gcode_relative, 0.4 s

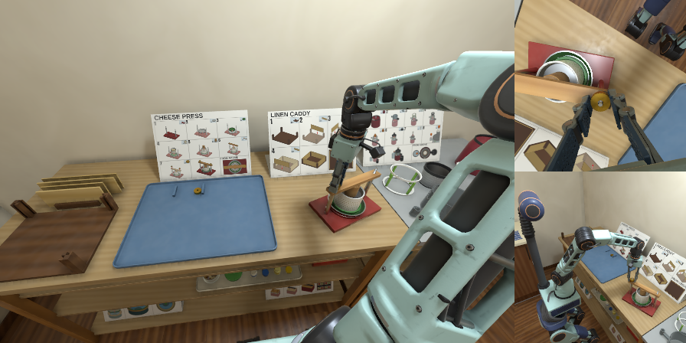R 461 -197 173, -1 -2 -100, -70 71 -1, 31. Base. Head -7 40. Camera 5 124 631, 77 -9 -64, -12 -99 0

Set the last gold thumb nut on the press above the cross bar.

G91 G1 X-0.1 Y-0.5 Z0.1 A-0.1 B0.0 C-0.2 S45.7
